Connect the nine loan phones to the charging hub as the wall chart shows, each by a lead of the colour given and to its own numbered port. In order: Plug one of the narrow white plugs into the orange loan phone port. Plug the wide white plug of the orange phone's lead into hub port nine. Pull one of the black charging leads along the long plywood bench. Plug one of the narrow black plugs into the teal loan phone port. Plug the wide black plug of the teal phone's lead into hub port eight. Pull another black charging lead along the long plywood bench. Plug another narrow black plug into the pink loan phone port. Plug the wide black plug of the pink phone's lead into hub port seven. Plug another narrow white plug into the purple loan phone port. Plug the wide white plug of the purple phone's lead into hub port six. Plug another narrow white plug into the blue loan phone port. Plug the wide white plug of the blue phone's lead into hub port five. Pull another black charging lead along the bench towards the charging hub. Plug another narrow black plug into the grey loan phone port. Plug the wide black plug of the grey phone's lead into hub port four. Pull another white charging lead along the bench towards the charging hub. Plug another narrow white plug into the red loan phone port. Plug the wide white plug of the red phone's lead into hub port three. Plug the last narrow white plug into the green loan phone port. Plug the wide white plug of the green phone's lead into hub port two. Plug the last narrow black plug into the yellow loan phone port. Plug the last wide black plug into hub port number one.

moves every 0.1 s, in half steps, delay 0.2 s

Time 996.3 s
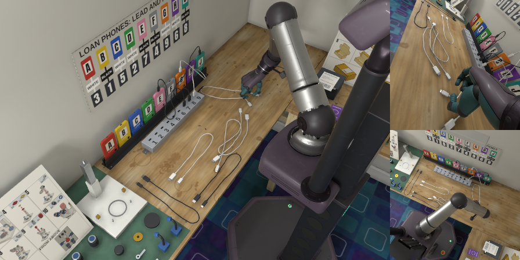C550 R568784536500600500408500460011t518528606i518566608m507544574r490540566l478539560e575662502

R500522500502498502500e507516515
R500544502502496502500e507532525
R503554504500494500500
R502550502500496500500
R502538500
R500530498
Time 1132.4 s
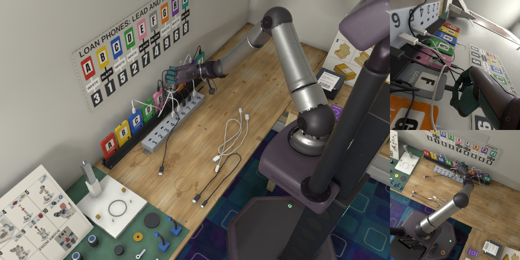C550 R474752537419525553443483420000t516537605i519551607m507544569r490540561l479540555e573668506

R504500499m500500497l500501498
Rt502505498i500494497m500500497r500501498
Rm500501498r499501498l500501499
R504502497i500494497l500501499
Rm500501499r500501499
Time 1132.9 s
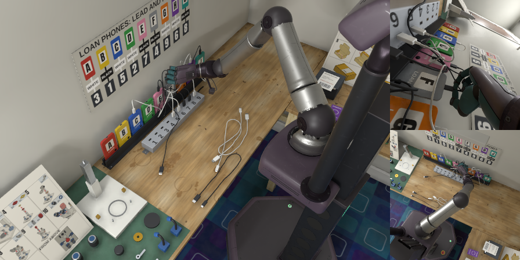C550 R474752537419525553443483420000t517538605i521549607m507544564r490541558l479541552e573668505

Rt501506498r500501499
Rt501505498r500501500
R504500497t501501499i500500499m500499504r500499502l501499502
R502498498t501496500i499509500m500500507r500498507l500499503
Rt501494501i499513501m500499510r500498505l500499505
R502496498t501493501i499513501l500499504
R504496497i498507501m500499505r500500502
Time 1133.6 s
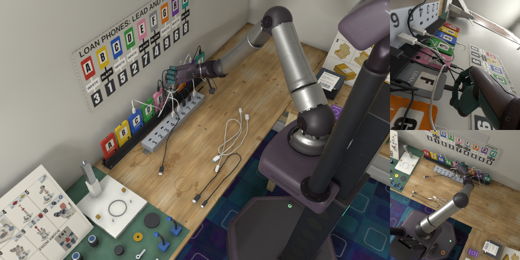C550 R474752537419525553443483420000t517536605i520554607m507544568r490541560l478541553e574667505

R504494499i498502500r500500502l500500502
Rt500500501r500500502l500500502
Rt500501500i500499500r500500502
R502498498r500500502
Rr500500502
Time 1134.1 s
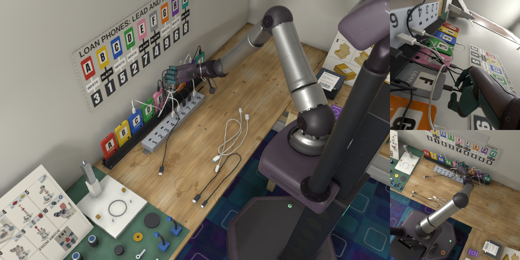C550 R475751537419525553443483420006t518531607i518563608m507543574r490540564l478540558e574667505

Rl501499501
R502498498t499496500i499504500
R512494488t499494501i499505500
R528488474t499495500e520482496
R539488450494498491500t500498500e523460483
R543492425486496478500
R532502402476492460500
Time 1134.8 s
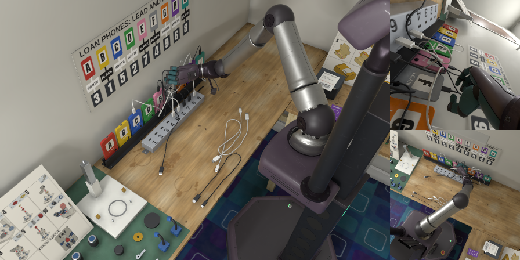C550 R477750534419525553443483420013t517527606i517567608m507543574r490540566l479539559e575665505

R521512388469490445500
R509520386464492438500
R501528388461498434500
R492532394457508435500
R489534398457520437500
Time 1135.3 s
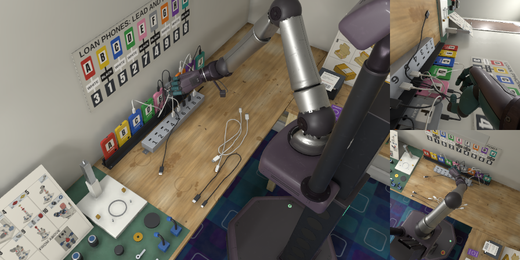C550 R482753514429558541442486420013t517527606i517567608m507543574r490540566l479539559e575652494

R485534403456532441500
R484534407455538446500
R483536412452544450500
R482536416451546455500
R480536418449550459500
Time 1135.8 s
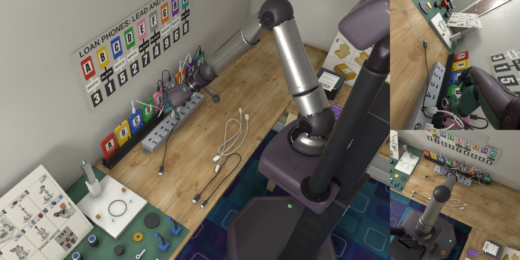C550 R481762493467591525425491435013t517527606i517567608m507543574r490540566l479539559e565645480

R481538420447552465500
R483540420445554470500
R483540424444554474500
R483542424443554480500
R483542424442554485500
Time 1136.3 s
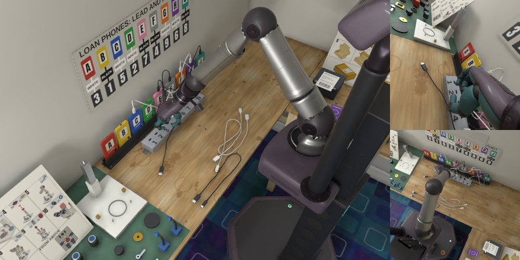C550 R477771475496600495406495468013t517527606i517567608m507543574r490540566l479539559e552648471

R485546423443554489500
R486550425444554493500
R487554431455544497500
R488554439467530500500
R494540456482516501500e480544522
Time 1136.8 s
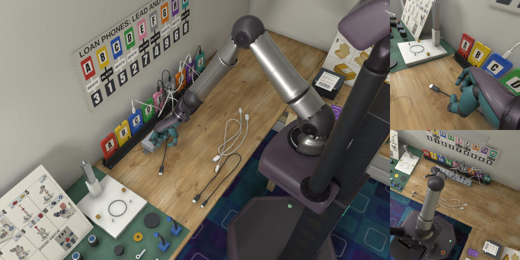C550 R474780458497590457400499506013t517527606i517567608m507543574r490540566l479539559e545656473

R497522476492508502500
hold
hold
hold
hold
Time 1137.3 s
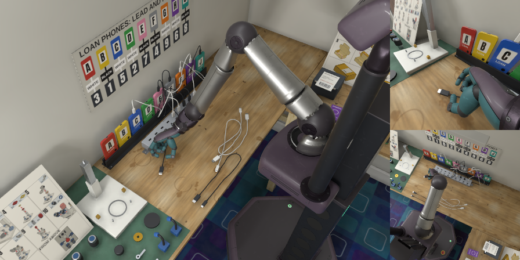C550 R472786451492585448401501517013t517527606i517567608m507543574r490540566l479539559e541664478

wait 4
R499514484
R496530466
R495540462
R496538470
R499532484
R502528491
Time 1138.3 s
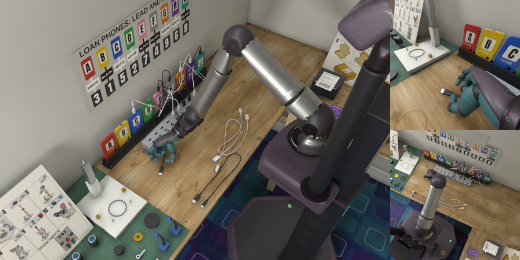C550 R471790447492585448401501516013t517527606i517567608m507543574r490540566l479539559e538667477

R504524497
R504520499
hold
hold
hold
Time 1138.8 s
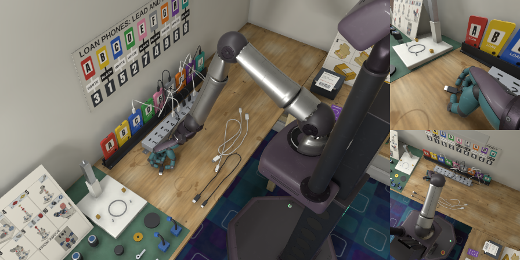C550 R471796445492585448401500516013t517527606i517567608m507543574r490540566l479539559e535672476

Rt500505500i500495500
hold
hold
Ri501495500
R502500500i501495500
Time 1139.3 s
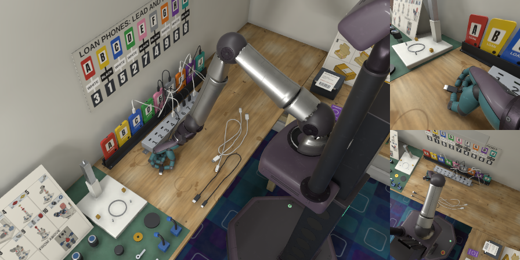C550 R471796445492585448401500516007t518530606i518563608m507543574r490540566l479539559e534672476

Rt500502500i501495500
Rt500500499i500498499
Rt500504498i500495498m500500498r500500498l500500499
Rt500507497i501493496m500500497r500500497l500500497
Rm500500497l501500497
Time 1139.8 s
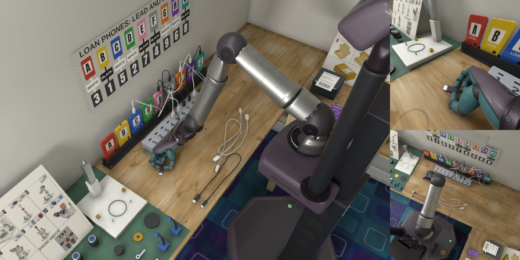C550 R471797445492585448401500516005t518531606i518559608m507543574r490540566l479539559e534672476

Rt501508497i502492496m500500497r500500497
R502494500m500500497r500500497l501501498
R502488500m500500497l500500498
R502480500t500506497i501492496m500500497r500500497l500500498
R502470500t500504498i500494498m500500497l500500498
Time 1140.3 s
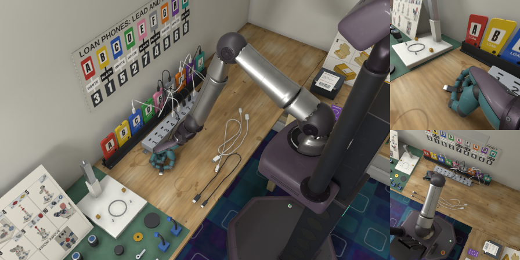C550 R471796445492585448401500516003t518533606i519559608m507543569r490540562l479540555e534672476

R502462500t500503499i500495498m500500497r500501497l500501498
R502458500m500501498
R502466502l500501499
Rr499502500
hold
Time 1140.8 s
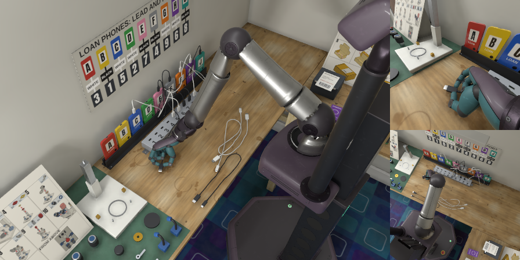C550 R471790445492585448401500517004t518533607i518559609m507544565r490541558l479540553e537668476

hold
hold
R503478507511488504500
R505458517523476506500
R507448527537460511500
R509452535545450514500
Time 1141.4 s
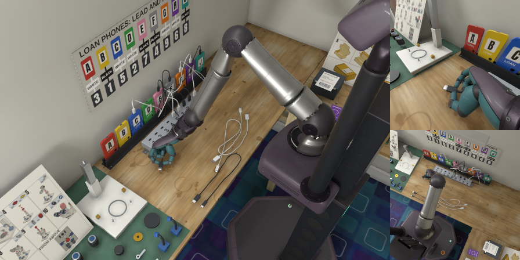C550 R471788446492586449401500515004t518533607i518559609m507544565r490543558l478541552e538665476

R510462541548444517500
R511466545550444519500
R511472549549444523500
R512472551550444527500
R513476555548444529500
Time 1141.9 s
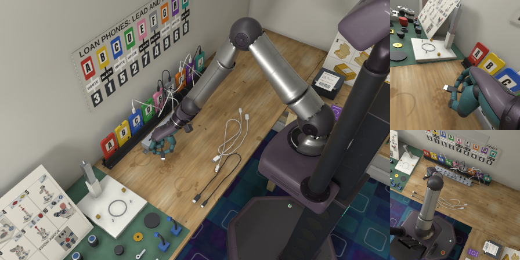C550 R472780454496597475402491481004t518533607i518559609m507544565r490543558l478541552e544656472

R513478557549446531500
R516482560549448533500
R516482562550452535500
R514484564552454537500
R513486567554458538500
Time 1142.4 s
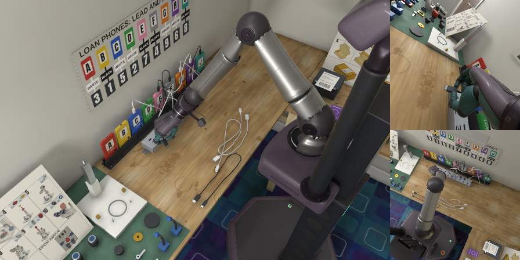C550 R474775466479598505420486442004t518533607i518559609m507544565r490543558l478541552e548652473

R514490571560468539500
R514494575565478541500e508500511
R513500577568486538500e489506498
R509506580570490535500e471516489
R503518579566492528500
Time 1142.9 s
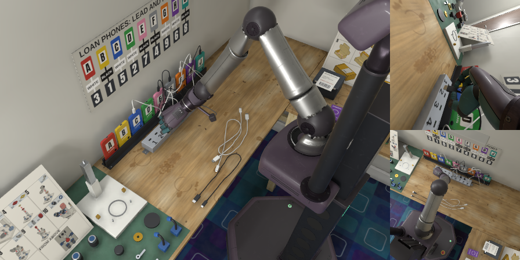C550 R475772481451581531442496419004t518533607i518559609m507544565r490543558l478541552e553651477

R498528576559494521500
R491532561541496512500t500504498i501494497
R489534541525498505500i501495497r500500499
R492524522t500503498i501495498
hold
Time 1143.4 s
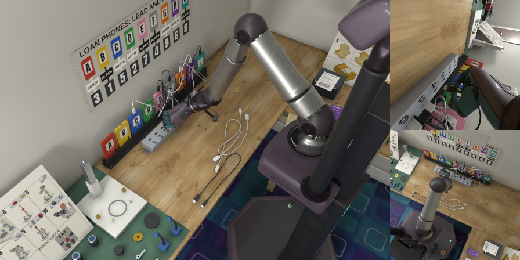C550 R474775497435551556445520419004t518533607i518559609m507544565r490543558l478541552e546657476

hold
hold
hold
R500504502498500500500
R501508504
R503510506496500501500
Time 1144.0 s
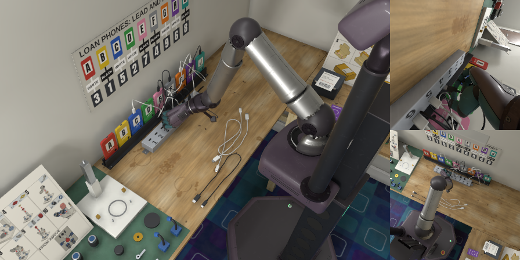C550 R473778500435548559445524420004t518533606i518559609m507544565r490542557l478541552e543660477

R503508504
hold
R502502498496500503500
R502500500493500505500
R504500499489500508500
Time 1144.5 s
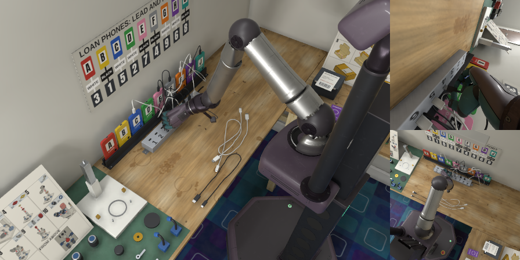C550 R473780500435549558445522419004t518533606i518559609m507544565r490542557l478541552e543662479

R505500503486500511500
R505500505482500512500
R505500505482500512500
R507500505482500514500
R507502505484500513500
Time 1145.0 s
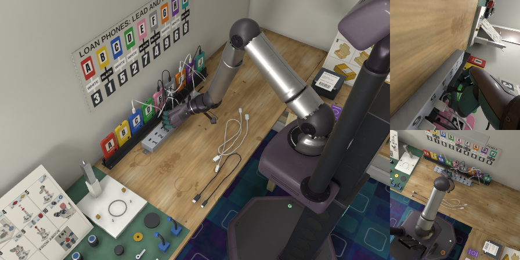C550 R473780500432550554444513418004t518533606i518559609m507544565r490542557l478541552e544664482

R507504505486500511500
R505504505487500509500t501504499i501494497
R505504505491500506500t501505498i501493496m500500499
Ri501492496r500501499l500501499
Rt501506497m500501498
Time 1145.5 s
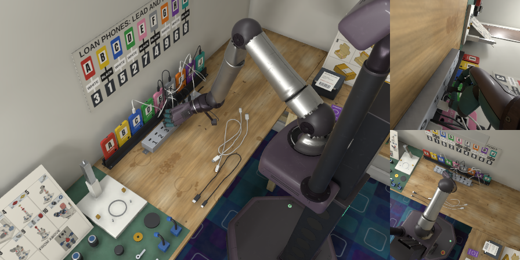C550 R474781501428550549444499417004t517533606i518559609m507544565r490542557l478541552e547668488

Rt502507497i502491495
Rr500500499
hold
hold
Rt502513494i502486492m500499501
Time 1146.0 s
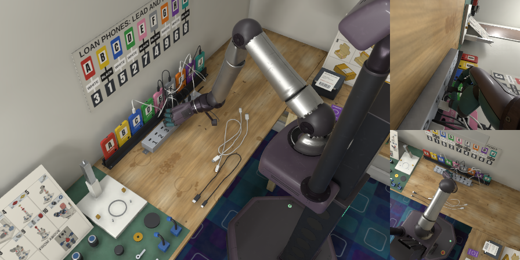C550 R474781501427550547444497417004t517533606i519559609m507545563r490543557l478542551e547668489

Rt503520489i504480486
R502506502500502500500t503521488i504479485
R502506502500506500500m500500499
R502508502500512500500m500501499
R502510502500516500500
R504510501
hold
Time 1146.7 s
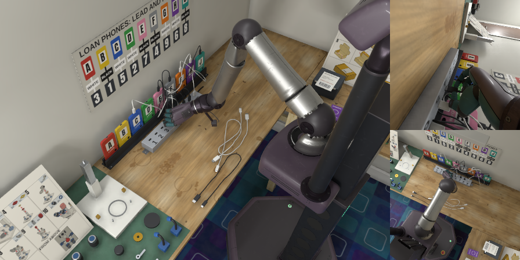C550 R474781501429550549441496419004t517533606i518559609m507545563r490543556l478542551e547669489

R507510503500494500500
R507510503500486500500
R507508503502486498500
R505508503
hold
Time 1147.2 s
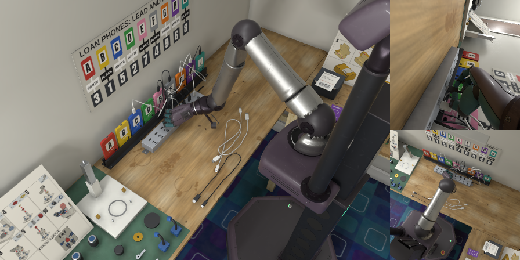C550 R474782501429549550440496420004t516533606i518559609m507545563r490543556l478542551e546669489

hold
R505508503500500500500
hold
hold
hold
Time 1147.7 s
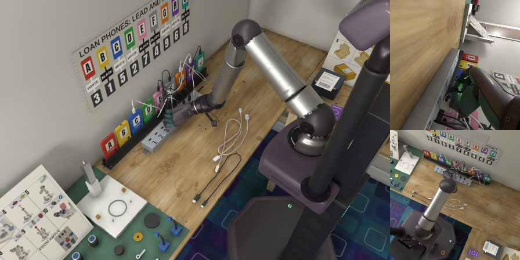C550 R474782501427549548443496418004t516533606i518560609m507545563r490543556l478542551e547669489

R504508501500506498500
R502508502500512498500
R502508502500516498500
R502508502500516498500t506521488
R504508501502506500500
R504508501502496500500
